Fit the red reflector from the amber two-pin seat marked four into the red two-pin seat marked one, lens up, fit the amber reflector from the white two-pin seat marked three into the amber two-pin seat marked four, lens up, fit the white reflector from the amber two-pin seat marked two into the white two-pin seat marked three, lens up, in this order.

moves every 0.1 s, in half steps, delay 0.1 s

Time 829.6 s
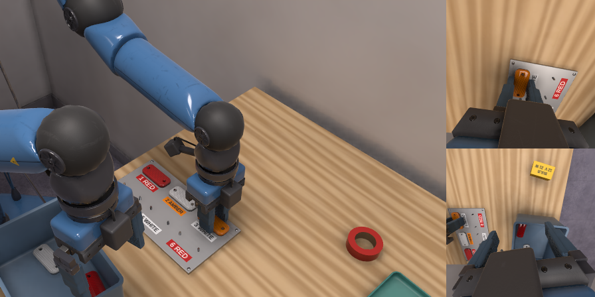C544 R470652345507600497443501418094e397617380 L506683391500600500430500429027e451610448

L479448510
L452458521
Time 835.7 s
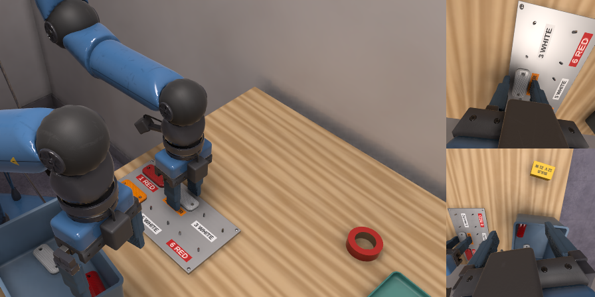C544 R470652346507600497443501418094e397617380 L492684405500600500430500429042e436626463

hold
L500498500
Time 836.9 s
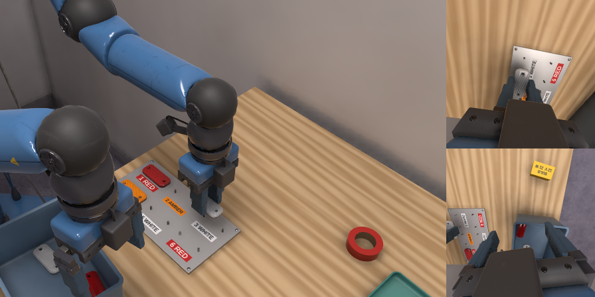C544 R470652345507600497443501418094e397617380 L504675393499600501430500429027e448614450

L508522493
L503514497
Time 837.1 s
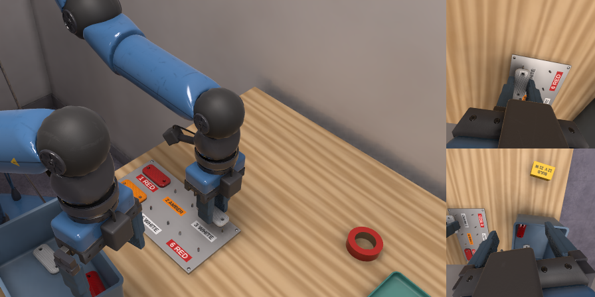C544 R470652345507600497443501418094e397617380 L506678391499600500430500429027e450611448

L502506499
hold
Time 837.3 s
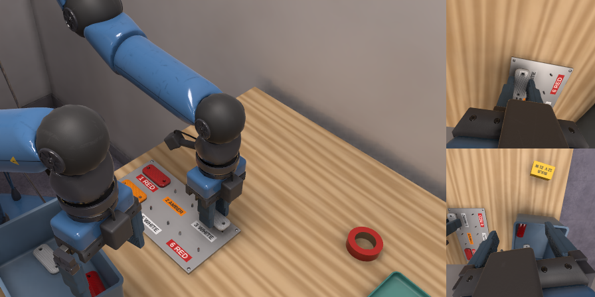C544 R470652346507600497443501418094e397617380 L506680391500600500430500429027e451611448

hold
hold
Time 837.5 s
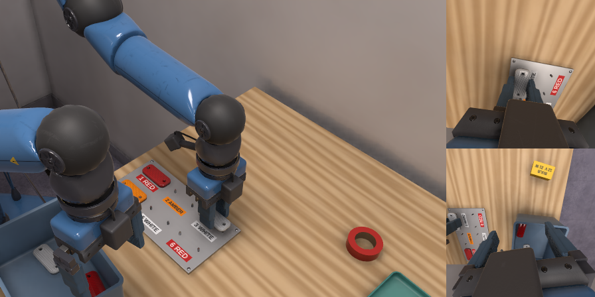C544 R470652346507600497443501418094e397617380 L506680391500600500430500429027e451611448

L498500501
L498504501
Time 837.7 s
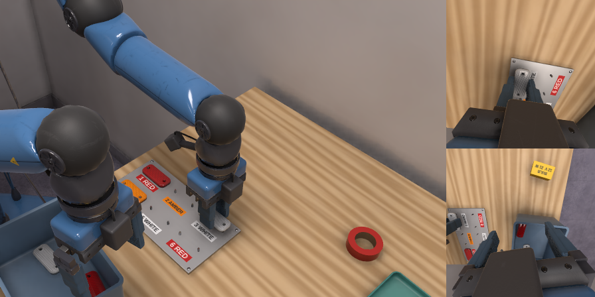C544 R470652346507600497443501418094e397617380 L506680391500600500430500429027e451611448

L498508501
L500510500
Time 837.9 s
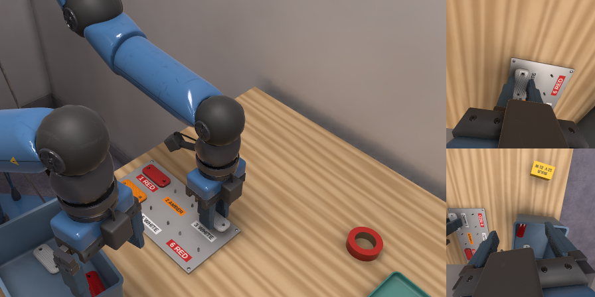C544 R470652346507600497443501418094e397617380 L506681391500600500430500429027e451611448

L500510500
L500508500
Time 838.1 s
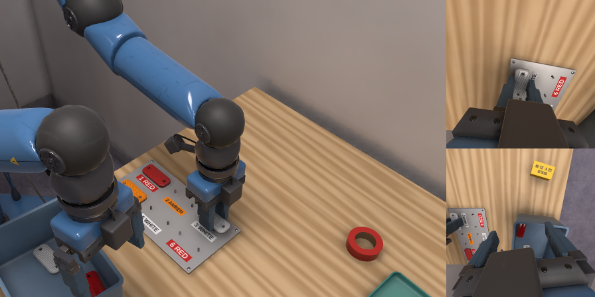C544 R470652346507600497443501418094e397617380 L506682391500600500430500429027e451610448

L500508500
L500508500
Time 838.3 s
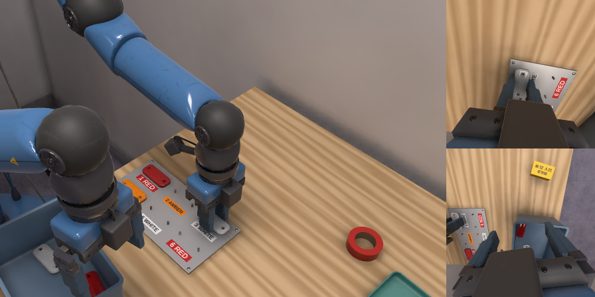C544 R470652345507600497443501418094e397617380 L506683391500600500430500429027e451610448

L500508500500500497515
hold
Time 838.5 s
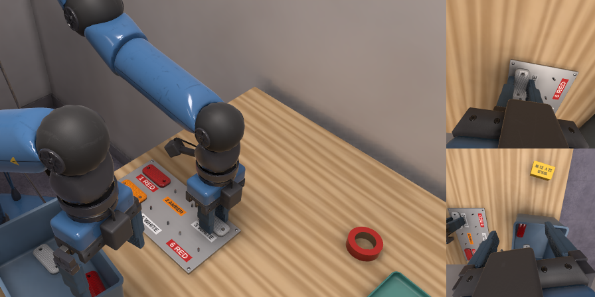C544 R470652346507600497443501418094e397617380 L506684391500600500430500429027e451610447

L498504501500500500500
hold
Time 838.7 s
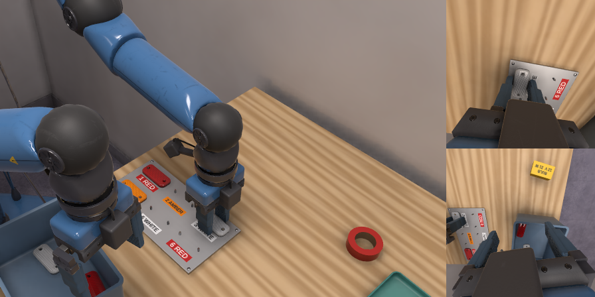C544 R470652346507600497443501418094e397617380 L506684391501600500430501429040e451610447

L500500500
hold
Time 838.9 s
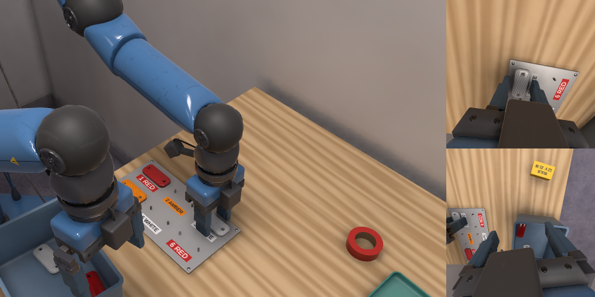C544 R470652346507600497443501418094e397617380 L506684391500600500430500429042e451610447

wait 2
L500492500
L500478500
